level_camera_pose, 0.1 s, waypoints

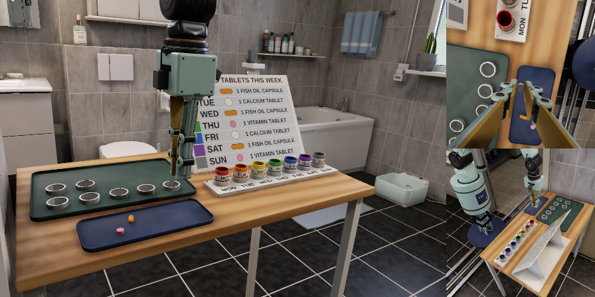R -77 259 669, -2 100 -1, 51 0 -86, 17. Camera 356, 2 30 95, 100 -6 0
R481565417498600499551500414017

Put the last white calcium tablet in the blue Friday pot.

R491565427500600500550500413014
